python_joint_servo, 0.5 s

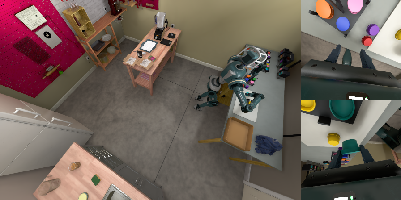R joints 70 69 -79 124 -74 59 -53, 358 -150 107, -2 62 -79, -99 -14 -9, 54. L joints 81 44 -73 122 90 -102 75, 366 147 151, 0 0 -100, -4 -100 0, 59. Torso joints 400. Base. Camera -783 -1209 1476, -15 39 -91, 96 28 -4
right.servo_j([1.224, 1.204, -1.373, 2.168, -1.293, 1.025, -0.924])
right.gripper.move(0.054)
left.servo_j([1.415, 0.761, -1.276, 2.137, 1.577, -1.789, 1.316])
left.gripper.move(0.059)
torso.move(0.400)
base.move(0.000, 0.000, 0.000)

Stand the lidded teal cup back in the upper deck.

right.servo_j([1.047, 1.393, -1.334, 1.955, -0.863, 0.998, -1.414])
right.gripper.move(0.044)
left.servo_j([1.366, 0.527, -1.436, 2.029, 1.428, -1.665, 1.393])
base.move(0.000, 0.000, 0.001)
